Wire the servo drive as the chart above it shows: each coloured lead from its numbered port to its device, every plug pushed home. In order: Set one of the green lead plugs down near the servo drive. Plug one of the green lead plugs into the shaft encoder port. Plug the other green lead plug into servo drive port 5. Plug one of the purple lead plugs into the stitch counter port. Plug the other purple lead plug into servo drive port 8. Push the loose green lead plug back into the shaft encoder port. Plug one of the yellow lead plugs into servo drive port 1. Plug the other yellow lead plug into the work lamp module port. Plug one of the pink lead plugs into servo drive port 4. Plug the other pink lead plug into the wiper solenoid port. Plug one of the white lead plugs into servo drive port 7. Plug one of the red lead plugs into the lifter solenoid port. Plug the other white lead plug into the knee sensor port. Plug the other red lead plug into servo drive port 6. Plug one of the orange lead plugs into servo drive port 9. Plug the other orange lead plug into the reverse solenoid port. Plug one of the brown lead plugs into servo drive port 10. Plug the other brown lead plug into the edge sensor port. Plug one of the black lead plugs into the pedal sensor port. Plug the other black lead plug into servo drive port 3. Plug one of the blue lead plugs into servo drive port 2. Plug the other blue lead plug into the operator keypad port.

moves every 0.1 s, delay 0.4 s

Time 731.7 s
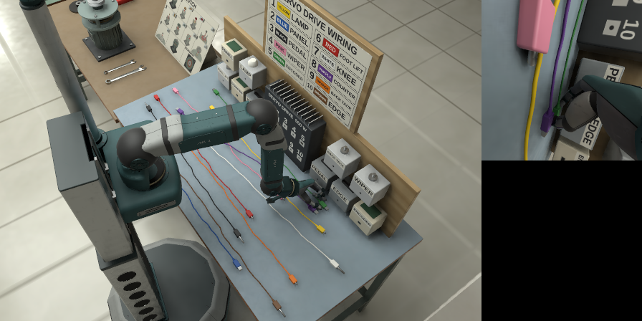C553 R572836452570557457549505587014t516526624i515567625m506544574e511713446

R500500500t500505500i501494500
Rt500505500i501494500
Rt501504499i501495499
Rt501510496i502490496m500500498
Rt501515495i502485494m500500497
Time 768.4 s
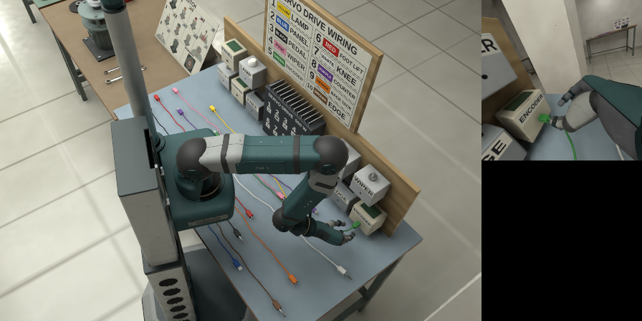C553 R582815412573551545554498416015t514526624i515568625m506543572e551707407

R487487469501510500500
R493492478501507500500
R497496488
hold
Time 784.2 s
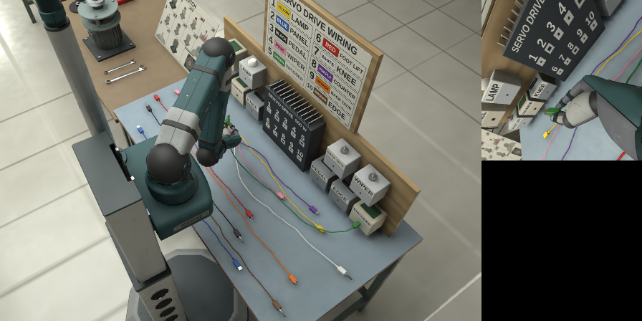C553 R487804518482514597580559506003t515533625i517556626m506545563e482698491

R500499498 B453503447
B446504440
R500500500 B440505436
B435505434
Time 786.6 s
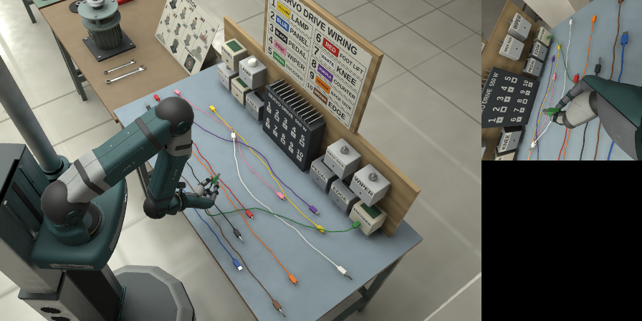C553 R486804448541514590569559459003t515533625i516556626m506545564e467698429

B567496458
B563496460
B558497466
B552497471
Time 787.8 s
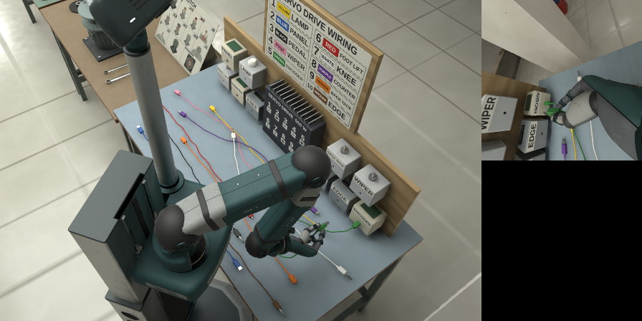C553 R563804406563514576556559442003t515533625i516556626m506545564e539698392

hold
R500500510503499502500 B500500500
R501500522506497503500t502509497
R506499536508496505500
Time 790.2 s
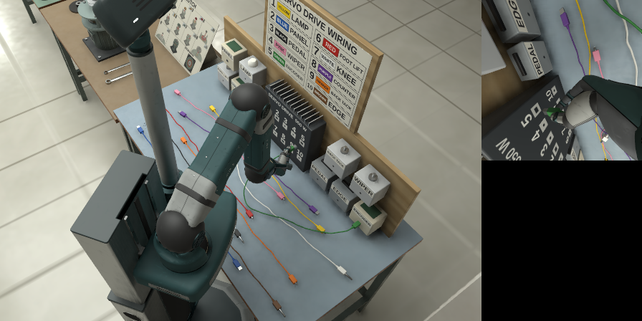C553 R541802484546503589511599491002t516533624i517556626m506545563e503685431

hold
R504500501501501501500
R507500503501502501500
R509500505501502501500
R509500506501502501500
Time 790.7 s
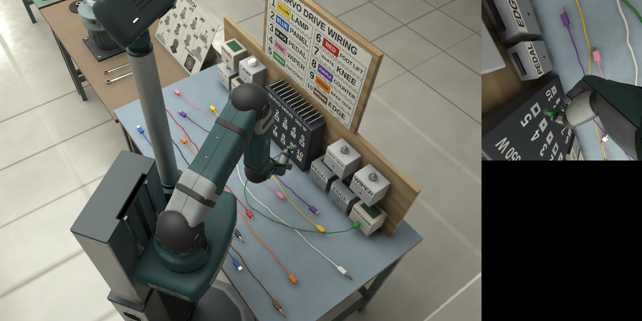C553 R541802484546503589511599491003t516533625i516556626m506545564e503685431

R508500505
R507500504
R506499504
R504499503
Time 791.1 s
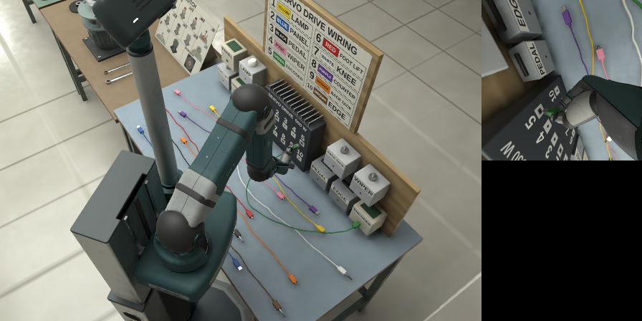C553 R545802486548502588509599492003t516533625i516556626m506545564e504686431

R503499502
Rt502511497i502489496
Rt502512497i502488496m500500499
R502499501501500500500t502514496i502486495
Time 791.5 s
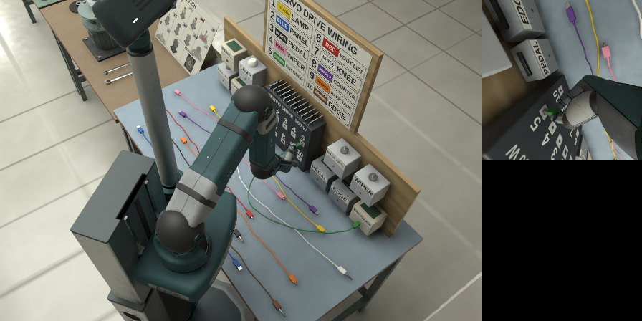C553 R547802487549502587509599492003t515533625i516556626m506545564e505686431

Rt503515495i503485494
Rt503516495i503483494
R502499502500500500500t503520493i504479491
Rt504529488i505471485
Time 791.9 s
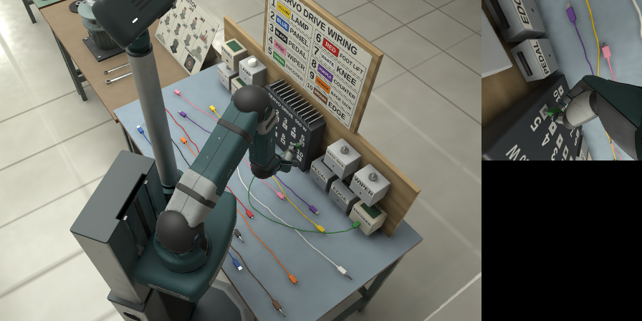C553 R547802487549502587509599492002t515534625i516556626m506545563e505686431

Rt505530487i506470484
R502499501
R503498501
R504498502500500500500
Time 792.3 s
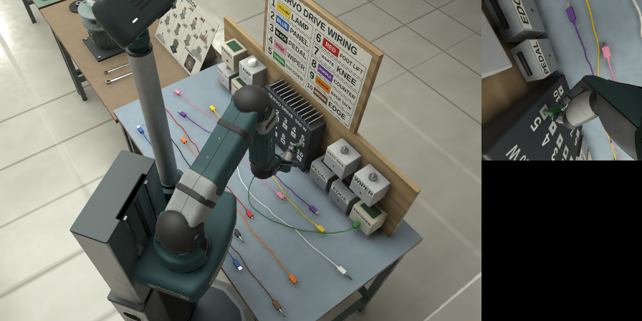C553 R547802487549502587509599492001t515534624i516556626m507545563e505686431

R506498504
R508497505500501500500
R509497506
R511496507
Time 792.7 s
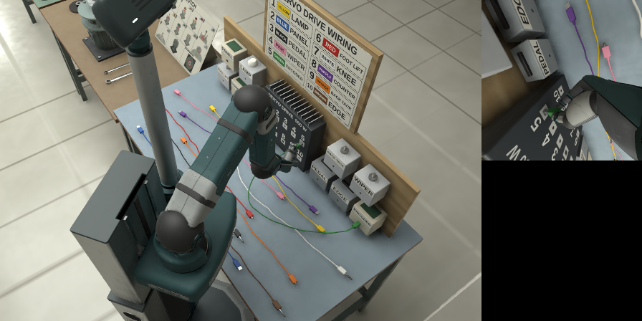C553 R547802487549503587509599492001t514534624i516556626m507545563e505686430

R512496508t506529487
R513497509
R514497511
R514496511
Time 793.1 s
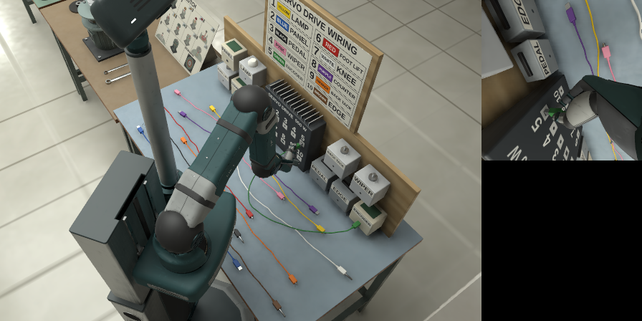C553 R548802488549504587508599491000t512535624i516556626m507545563e505686430

R509497506500501500500
R507496504
hold
R506496505501500499500
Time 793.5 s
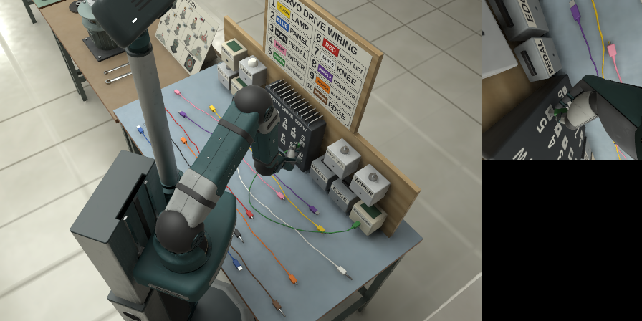C553 R551802490550504587508599491000t505539622i517556626m507545563e506686430

hold
Rt515524490
hold
R505496504t515523491i505471486
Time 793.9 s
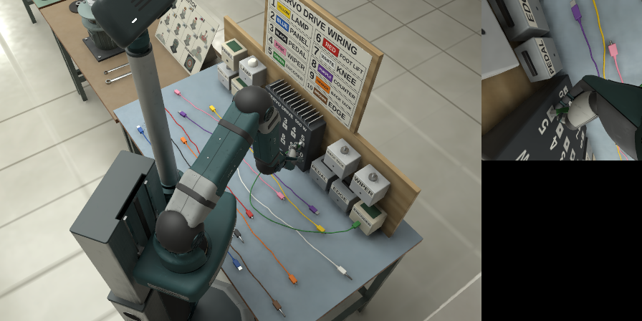C553 R551802490550505586508599490000t505539622i517556626m507545563e506686430

R501496500t514520493i504474488
R495496497501499499500t514517494i504476489
R490497493t513516495i503477490
R487498490t512516495i503479491
R486500490500499500500t511511497i501486495
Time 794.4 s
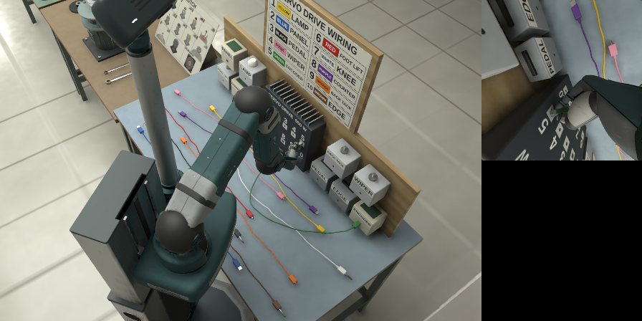C553 R551802490550505586508599490000t506539622i517557626m507545563e506686430

R488500492t510507499i499491497
R492500495500499500500i500491497
Rt506509498i501491497
Rt503510497
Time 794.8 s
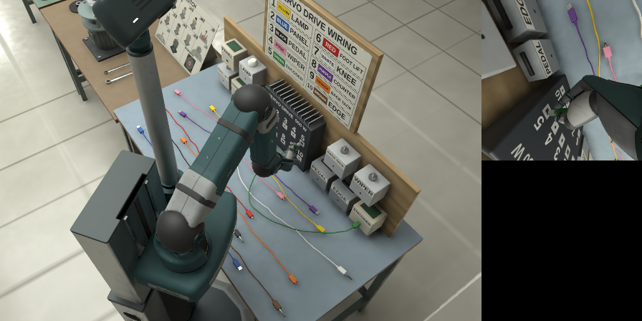C553 R546801486549504587509599491000t509535623i518556626m507545563e504684430

hold
Rt501510497
hold
hold
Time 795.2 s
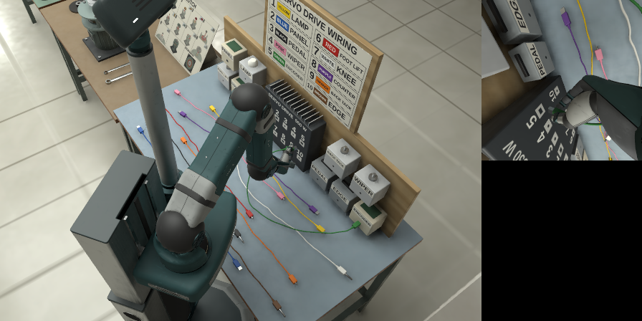C553 R544801485548504588509599491003t515533625i516557626m507545563e504684430

Rt501510498m500500501
hold
R498503502498498499500
R494509507494495499500
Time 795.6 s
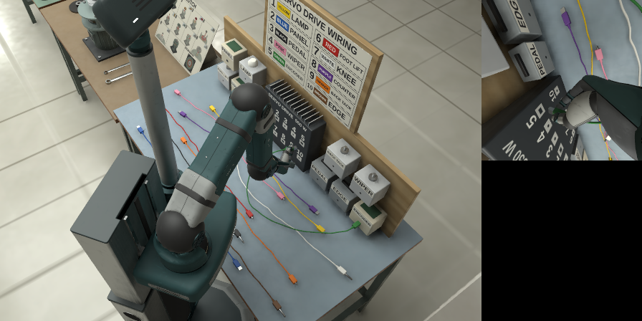C553 R544801485548504588509599491003t513533624i516557626m507545563e504684430

R489517514490491499500t501509497
R484525521485487498500
R481531524482484498500t502510497i502490497
R481533525482483499500t503512497i502489496
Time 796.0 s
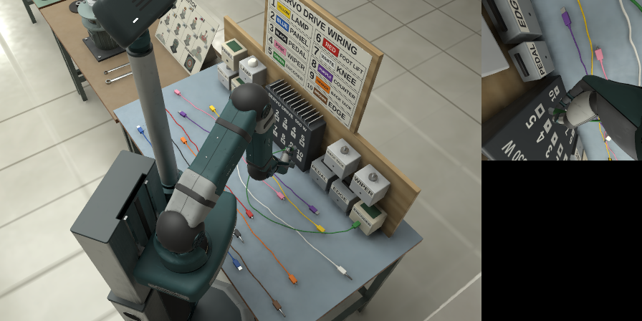C553 R542803486545507589510599487002t512534625i516557626m507545564e503685431

R485531521485486499500t503513496i502487495m500500499
R491527515489490500500t503514496i502486495
R495523510493493500500t504516495i502485494
R499520506495495500500t505517494i502484493
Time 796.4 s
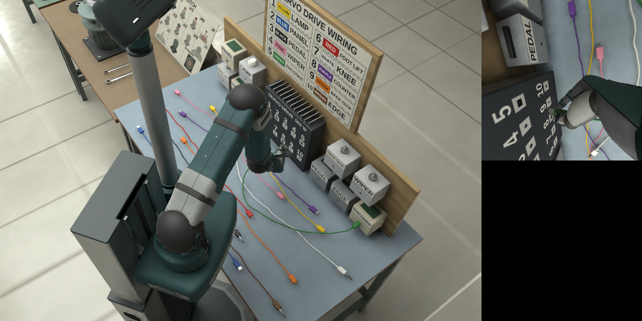C553 R534817496525528593518593467002t510534624i517556626m507545564e500691436

R501518504496497500500t505515496i501486495
R502516503497498500500t505509498i501491497
R502512502t505507499i501493498
Rt505509498
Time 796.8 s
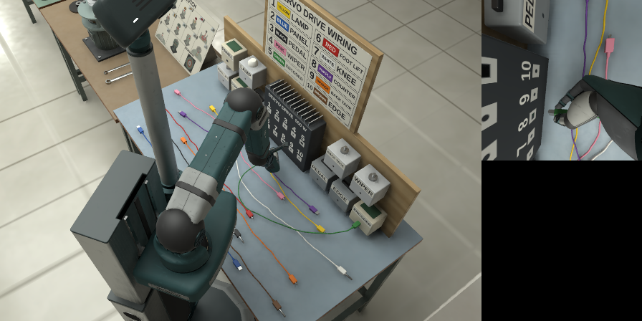C553 R532828501514539591523588458001t508535624i517555626m507545563e500699440

Rm500500501
hold
hold
Rt502505499i501496499
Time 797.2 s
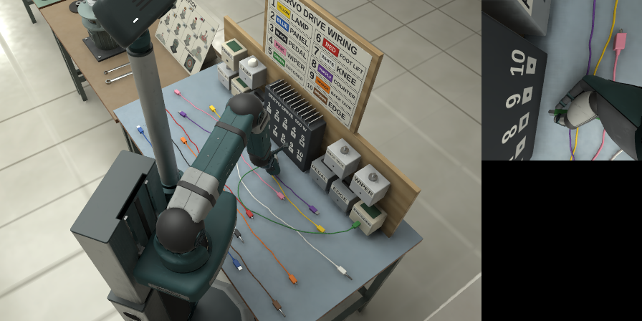C553 R532833502513542590523587456002t509534624i516556626m507545563e501704441

Rt500499500i500499500m500500499
Rt500498500i500502500
Rt500496500i499504500
Rt502491500i499512499m500500502
Rt504492500m500498506
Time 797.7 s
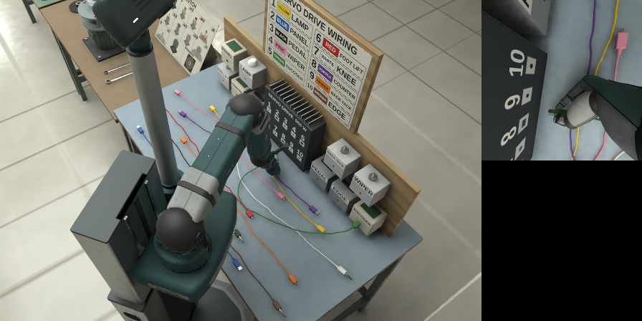C553 R532833502513542590523587456002t509534624i516557626m507545564e501704441

Rt505497500i500507499m500499504
Ri499507500m500499506
Ri499508501m500500505
Rt502501500m500500505
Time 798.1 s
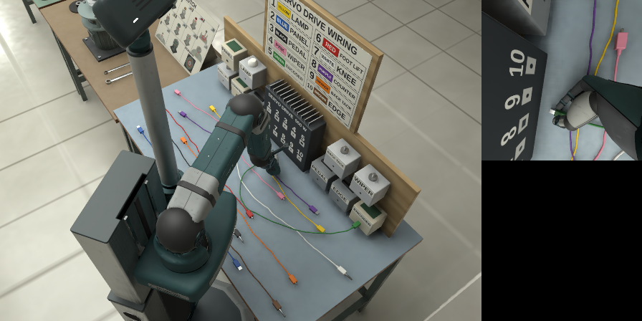C553 R532833502513542590523587456011t510527624i516562625m507545564e501704441

R500502498i499509502
R500502497i499509502m499500503
R501501495i499510501m499501503
R502501493500501500500i499509501m499501503
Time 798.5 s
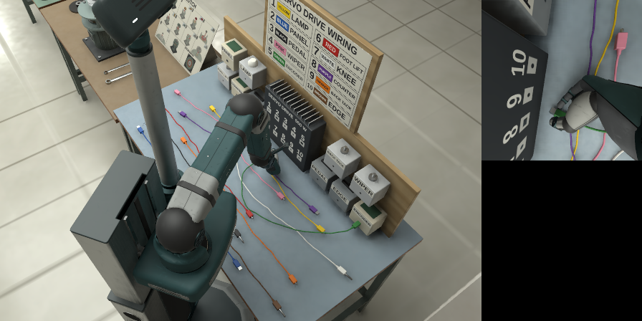C553 R532832503513542590523587456012t514526624i516563624m507543571e501704441

R502500492
R502500491500501500500i498508501
R501500492500501500500m500500499
hold
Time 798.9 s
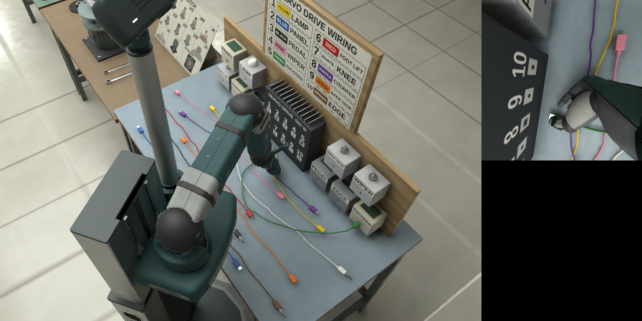C553 R533832501513542590523587456014t515526624i516566625m506543574e501703441

hold
Ri499504500
hold
R500495499
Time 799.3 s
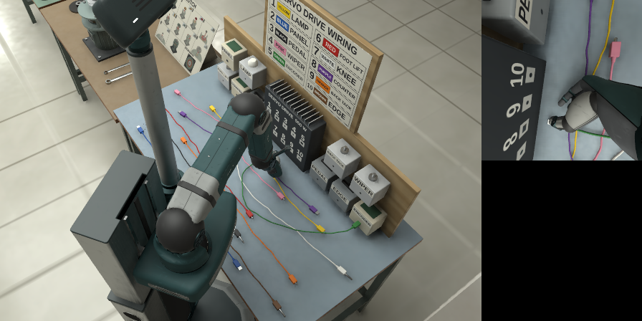C553 R534831498515542590523587456015t515526624i515569626m506544575e502702440

R500484498i499503501
R499473493500501500500i500499500
R497468485i501495499
R496469481500502500500i501495499
R496476482
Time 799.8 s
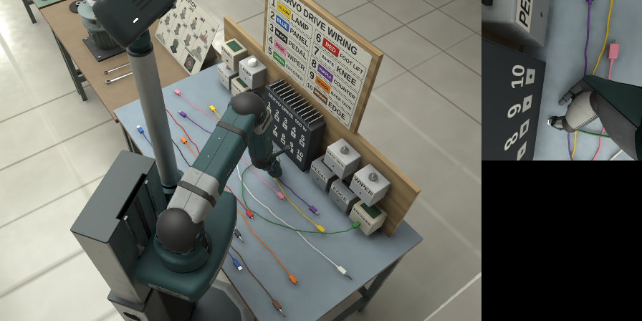C553 R534827498515542590523587456017t515526624i514573626m506543574e502699439

R498485488
R499494495
hold
hold
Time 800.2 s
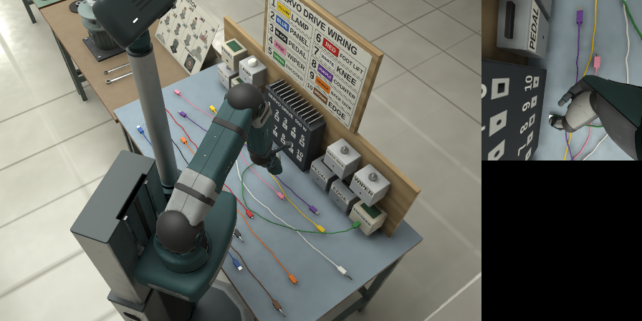C553 R533816491516542589522587455015t515526624i515568625m506543574e500686433

hold
hold
hold
hold
R503499490500500499500
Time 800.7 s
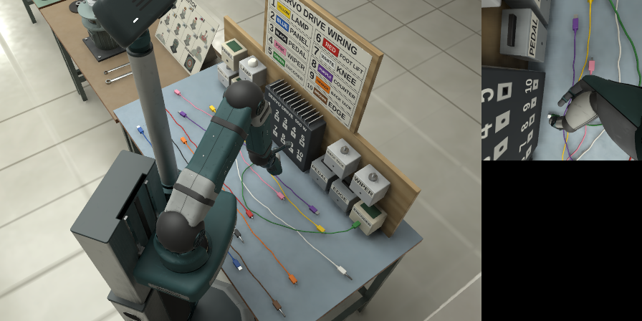C553 R532814490517542589522587455014t515526624i515568625m506543574e500684432

R507497479500501497500
R513496466501501496500
R517495455500502494500
R520494447500502493500
R523494443500503491500
R525494441499504491500
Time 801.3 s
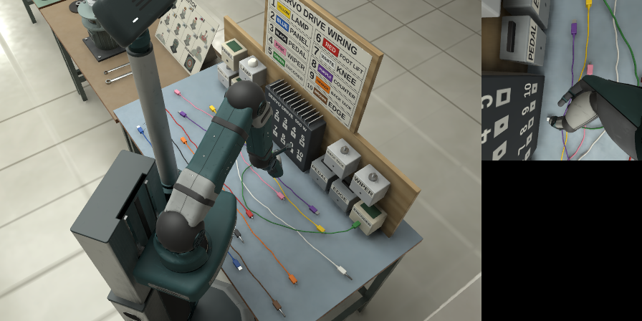C553 R535813484518541589524586455014t515526624i515568625m506543574e503682429

R526493441498505491500
R525493440498506491500
R524494439498507491500
R522494438497508492500
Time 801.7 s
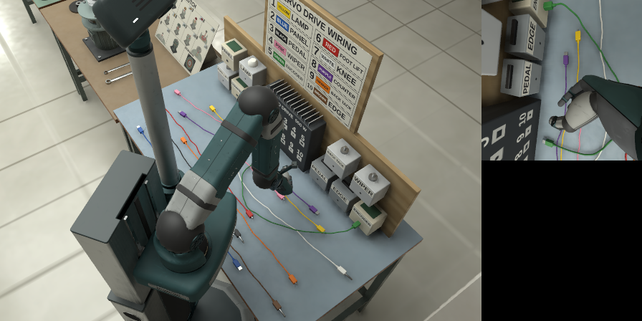C553 R545810458527539588533582454014t515526624i515568625m506543574e512680420

R520494438496509492500
R518493438495509492500
R517494438495509492500
R517494443495509493500
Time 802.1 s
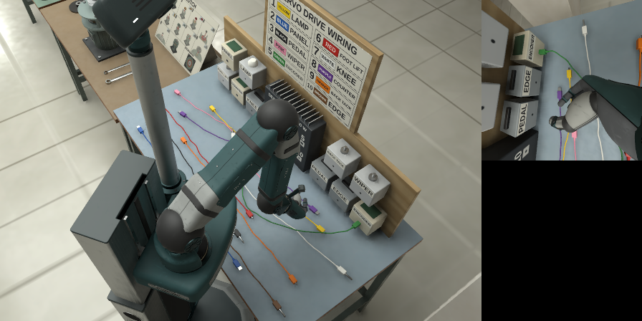C553 R553808435539538584538577448014t515526624i515568625m506543574e522679406

R515495451495508494500
R512496463496506495500
R508498475497504497500
R505499487
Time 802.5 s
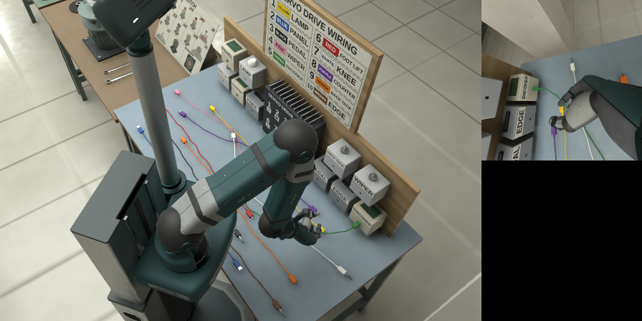C553 R562805407554539574539567437014t515526624i515568625m506543574e530679390

hold
R501500498
hold
R500500499500500500500
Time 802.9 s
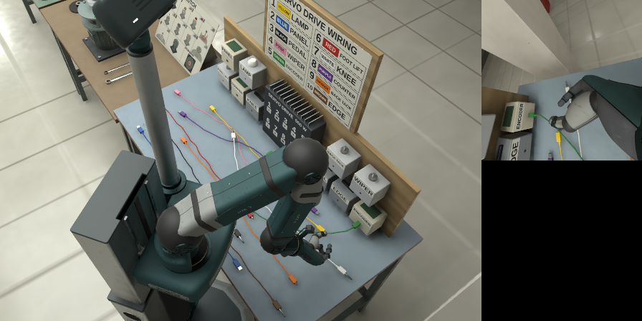C553 R566804396560539569538562432014t515526624i515568625m506543574e532680382

hold
B499500502
B496500507
B492500515
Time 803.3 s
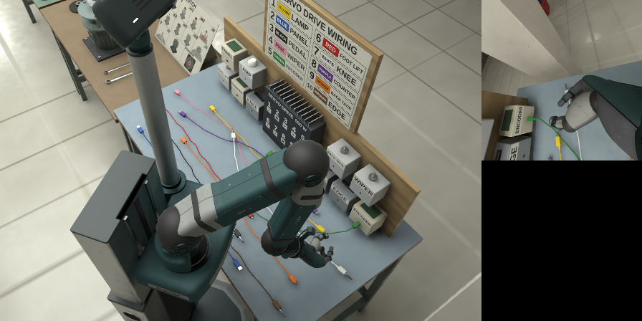C553 R566804395561539569538562431014t515526624i515568625m506543574e532680382

B487500523
R499500501 B482500530
B478499537
B475499545
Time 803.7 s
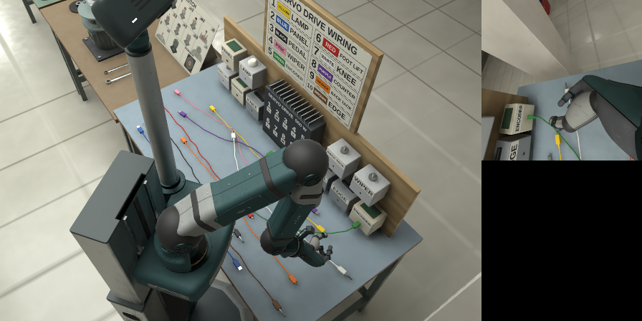C553 R564804398559539570539562432014t515526624i515568625m506543574e530680384

B471499551
B467498557
R499499500 B464498563
B461498566
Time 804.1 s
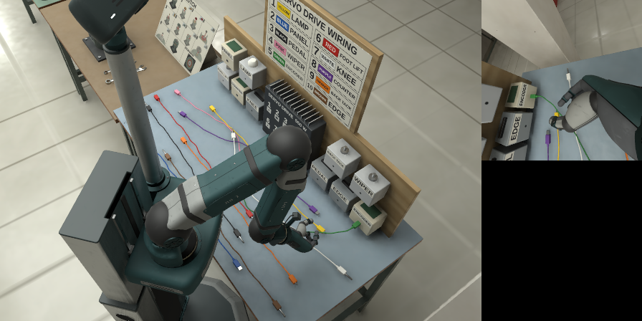C553 R550804416550539577547562438014t515526624i515568625m506543574e520680396

B458497571
R499500500 B456497576
B455497578
B453496580
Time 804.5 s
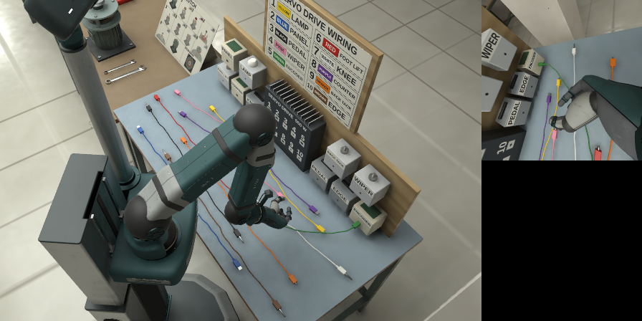C553 R528804436536539584557562446014t515526624i515568625m506543574e500680413

B452496583
B452496582
B452496582
B452496582
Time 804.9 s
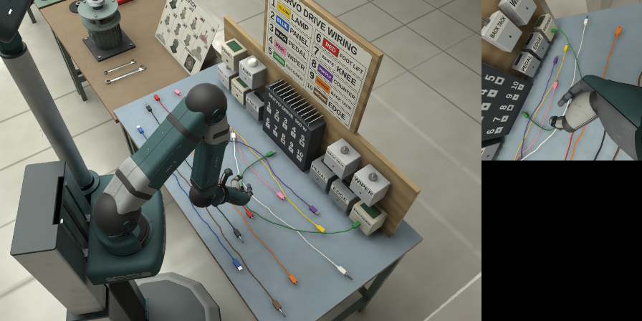C553 R491804457515539591568562462014t515526624i515568625m506543574e470680428

B453496580
B454496578
B455496576
B457497572
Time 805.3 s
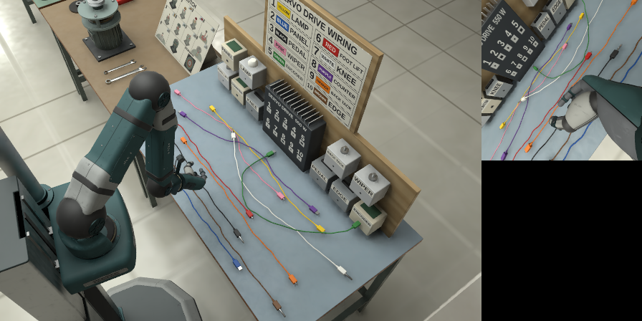C553 R443804471489539591576562482014t515526624i515568625m506543574e435680436

B460497567
B463497564
B466497559
B469498552
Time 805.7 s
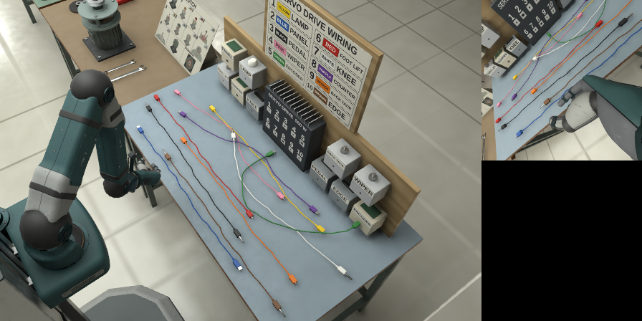C553 R402804471469539586578562500014t515526624i515568625m506543574e401680436

R501500500 B472498545
B476498540
B481499533
B485499525
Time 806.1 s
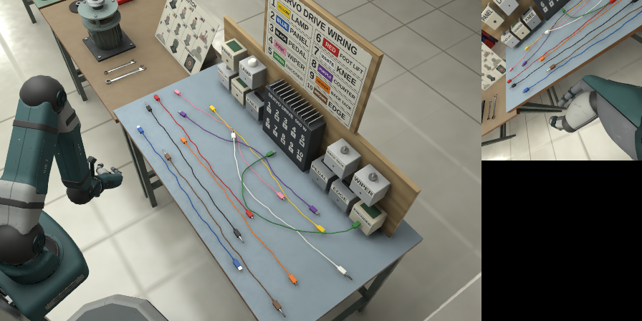C553 R372804465454539580577562514014t515526624i515568625m506543574e376680430

B490499519
R501500500 B494499512
hold
B505499505
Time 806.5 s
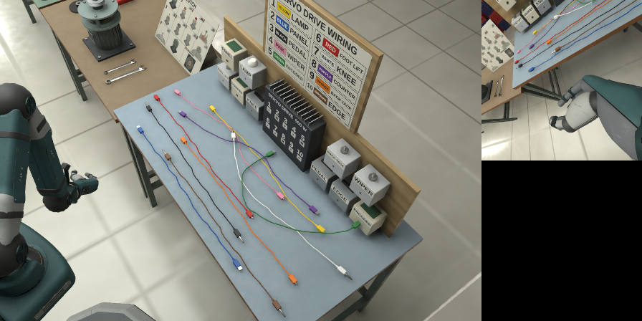C553 R357804460447539575576562520014t515526624i515568625m506543574e362680424

B512499509
B520500516
B527500522
B533500526
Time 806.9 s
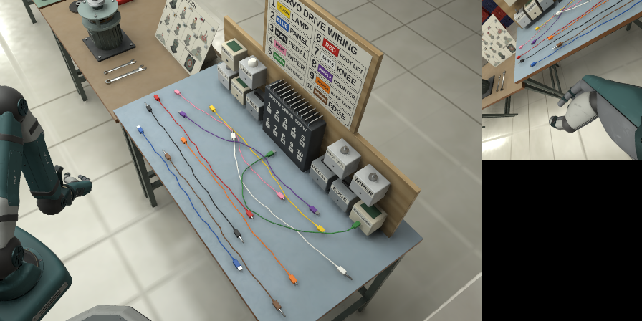C553 R355803459446539575575562521014t515526624i515568625m506543574e361680424

R500500501 B539501530
B546501534
B552502536
B557502538
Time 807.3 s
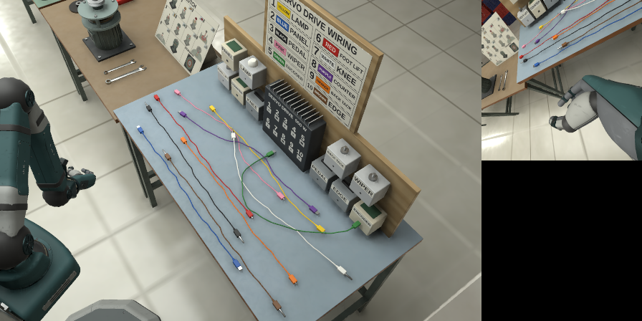C553 R356804469444539573575562524014t515526624i515568625m506543574e363680434

B561503540
B565503542
B568504542
B570504543
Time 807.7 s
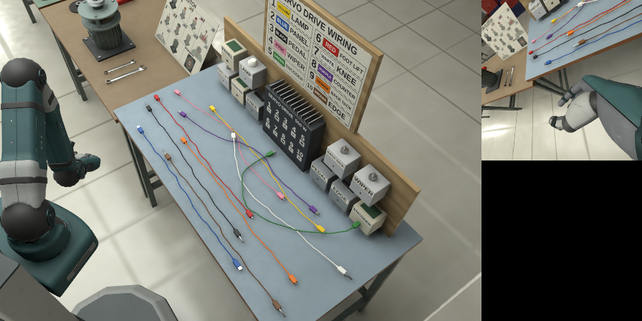C553 R355804491436539566572562532014t515526624i515568625m506543574e365680453

B571504542
B572504541
B572504541
B572504540
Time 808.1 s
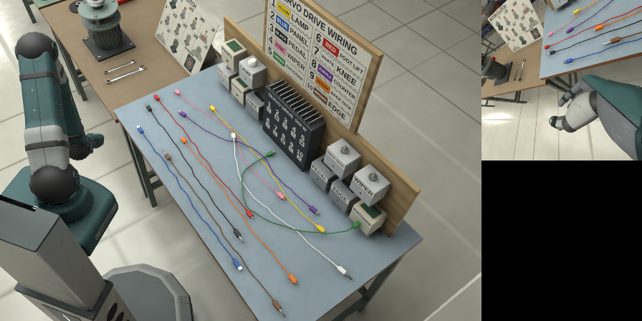C553 R351804513429539559567562540014t515526624i515568625m506543574e366680479

B570504538
B568503535
B565503533
B561503533
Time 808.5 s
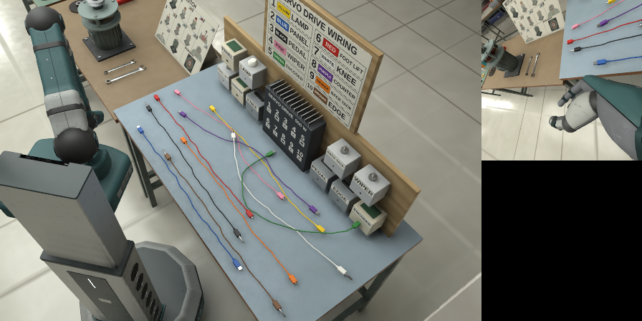C553 R343804542422539548561562549014t515526624i515568625m506543574e362680508

B556503530
B550502526
B545502523
B539502521
